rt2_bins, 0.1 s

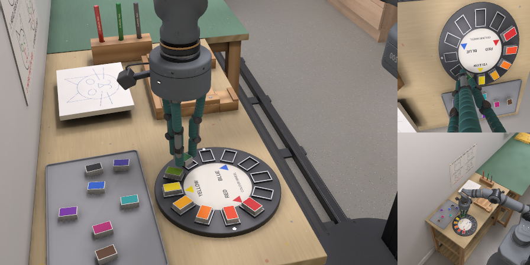R 575 8 794, 1 1 -100, -59 80 0, 24. Camera 690 660 1321, -18 -79 -59, -98 22 0

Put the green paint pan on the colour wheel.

0 125 123 127 128 127 122 214
